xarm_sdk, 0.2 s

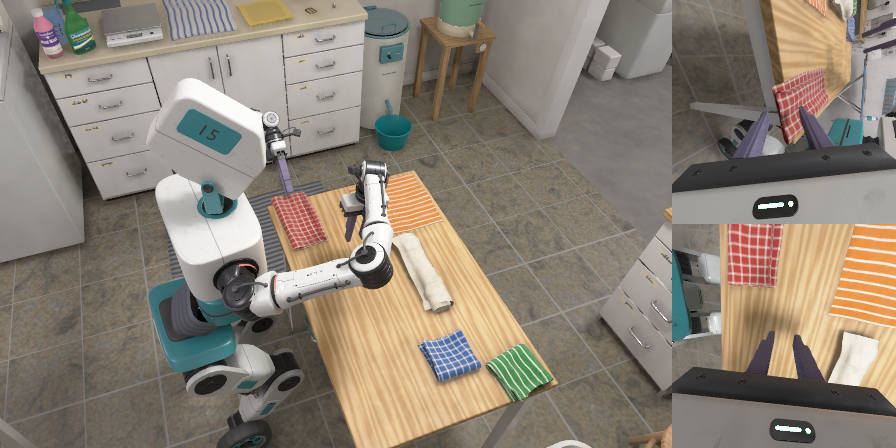R 433 -79 912, -14 7 -99, 98 -12 -14, 34. L 361 277 812, -10 -80 -59, -9 -58 81, 56. Base. Camera -67 -938 2077, 30 59 -75, 89 -45 1
right.set_servo_cartesian([432.7, -79.3, 911.5, -171.8, -2.8, 82.8])
right.set_gripper_position(229)
left.set_servo_cartesian([361.3, 277.2, 812.1, 125.8, -0.9, -7.7])
left.set_gripper_position(370)
base.move(0.0, 0.0, 0.0)

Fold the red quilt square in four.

right.set_servo_cartesian([432.8, -79.2, 911.4, -171.8, -2.8, 82.8])
left.set_servo_cartesian([359.3, 261.6, 809.0, 125.1, -0.1, -7.2])
base.move(-0.1, 0.0, 0.0)
